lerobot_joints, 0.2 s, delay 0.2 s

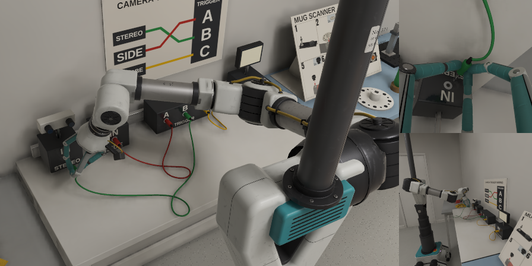R joints 70 7 -75 77 -126 72 153, 608 205 51, 34 29 -89, -11 96 26, 6, tips 0 -13 198, 3 7 196, -4 7 196. Torso joints 370. Camera -354 414 995, 65 -41 -64, -48 -88 7
{"j1.pos": 69.7, "j2.pos": 6.9, "j3.pos": -75.1, "j4.pos": 76.7, "j5.pos": -126.1, "j6.pos": 72.0, "j7.pos": 153.1, "grip.pos": 4, "thumb_x.pos": 0.0, "thumb_y.pos": -12.8, "thumb_z.pos": 198.1, "index_x.pos": 3.0, "index_y.pos": 7.4, "index_z.pos": 196.3, "middle_x.pos": -4.0, "middle_y.pos": 7.1, "middle_z.pos": 196.5, "t1.pos": 369.7}

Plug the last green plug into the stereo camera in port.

{"j1.pos": 69.7, "j2.pos": 6.2, "j3.pos": -74.8, "j4.pos": 75.4, "j5.pos": -127.0, "j6.pos": 72.0, "j7.pos": 154.9, "grip.pos": 26, "thumb_x.pos": 0.0, "thumb_y.pos": 20.8, "thumb_z.pos": 182.9, "index_x.pos": -29.4, "index_y.pos": -16.8, "index_z.pos": 175.5, "middle_x.pos": 28.2, "middle_y.pos": -16.3, "middle_z.pos": 175.7, "t1.pos": 369.7}
